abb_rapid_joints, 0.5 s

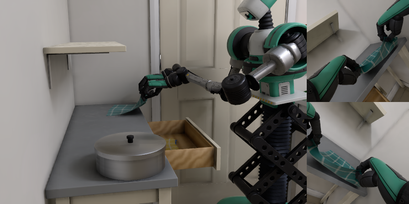R joints 11 21 5 117 11 -55 13, 574 -314 900, 47 -5 -88, 87 -9 48, 0, tips 19 57 117, 22 67 127, 4 62 126, -10 42 60, -22 41 54. L joints 66 14 -75 92 5 -56 61, 583 -132 899, 43 -18 -89, -80 38 -46, 0, tips 22 -60 115, 22 -71 128, 4 -60 126, -10 -40 66, -21 -39 60. Torso joints 235. Base. Camera 801 1386 1211, -16 -97 -21, -99 16 -2
T_ROB_R: MoveAbsJ [10.5,21.5,4.9,117.2,11.0,-55.5,12.6], vmax, fine, tool0;
T_ROB_R: g_MoveTo 0.0;
T_ROB_R: Set_thumb [18.8,57.2,116.7];
T_ROB_R: Set_index [21.7,66.9,127.1];
T_ROB_R: Set_middle [4.0,62.0,126.0];
T_ROB_R: Set_ring [-9.8,41.8,59.9];
T_ROB_R: Set_little [-21.8,40.7,54.4];
T_ROB_L: MoveAbsJ [65.5,13.5,-75.4,91.6,4.9,-56.0,61.3], vmax, fine, tool0;
T_ROB_L: g_MoveTo 0.0;
T_ROB_L: Set_thumb [21.9,-59.7,115.3];
T_ROB_L: Set_index [22.4,-70.6,128.1];
T_ROB_L: Set_middle [4.2,-60.1,125.6];
T_ROB_L: Set_ring [-9.8,-40.4,66.2];
T_ROB_L: Set_little [-21.4,-39.4,59.6];
Set_torso [234.7];
Set_base [0.0,0.0,0.0];

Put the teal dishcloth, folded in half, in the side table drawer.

T_ROB_R: MoveAbsJ [18.2,22.6,0.9,120.6,15.0,-68.8,12.1], vmax, fine, tool0;
T_ROB_R: Set_thumb [20.5,64.9,111.0];
T_ROB_R: Set_index [21.2,60.0,125.8];
T_ROB_R: Set_middle [3.8,59.1,125.2];
T_ROB_R: Set_ring [-9.9,41.7,59.1];
T_ROB_R: Set_little [-21.6,40.7,54.5];
T_ROB_L: MoveAbsJ [69.8,19.6,-72.2,99.4,15.6,-63.5,57.5], vmax, fine, tool0;
T_ROB_L: Set_thumb [22.7,-64.5,111.5];
T_ROB_L: Set_index [21.6,-62.5,126.7];
T_ROB_L: Set_middle [4.4,-59.7,125.5];
T_ROB_L: Set_ring [-9.8,-40.6,66.2];
T_ROB_L: Set_little [-21.5,-39.0,60.0];
